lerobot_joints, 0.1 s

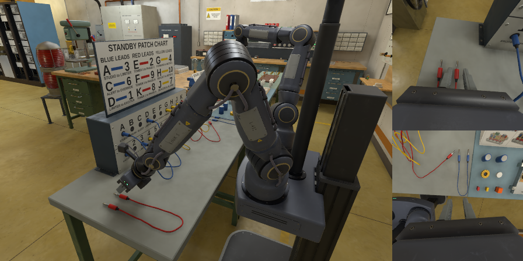R joints -19 -3 -35 82 -21 94 -27, 340 -420 311, 0 0 -100, 14 -99 0, 25. L joints 40 19 12 119 -19 -4 -16, 490 382 58, 67 2 -74, 3 -100 0, 26. Torso joints 524. Base. Camera 19 797 544, 39 -81 -43, -90 -44 1
{"right_j1.pos": -19.2, "right_j2.pos": -3.0, "right_j3.pos": -34.7, "right_j4.pos": 82.0, "right_j5.pos": -21.0, "right_j6.pos": 94.5, "right_j7.pos": -26.6, "right_grip.pos": 23, "left_j1.pos": 39.6, "left_j2.pos": 19.5, "left_j3.pos": 12.3, "left_j4.pos": 118.9, "left_j5.pos": -19.0, "left_j6.pos": -4.2, "left_j7.pos": -16.1, "left_grip.pos": 23, "t1.pos": 524.3, "forward.pos": 0.0, "left.pos": 0.0, "turn_left.pos": 0.0}

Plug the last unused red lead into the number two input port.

{"right_j1.pos": -19.2, "right_j2.pos": -2.9, "right_j3.pos": -34.7, "right_j4.pos": 81.9, "right_j5.pos": -21.0, "right_j6.pos": 94.5, "right_j7.pos": -26.6, "right_grip.pos": 23, "left_j1.pos": 38.8, "left_j2.pos": 20.6, "left_j3.pos": 11.2, "left_j4.pos": 119.0, "left_j5.pos": -18.9, "left_j6.pos": -5.4, "left_j7.pos": -16.4, "left_grip.pos": 23, "t1.pos": 524.2, "forward.pos": 0.1, "left.pos": 0.0, "turn_left.pos": 0.0}
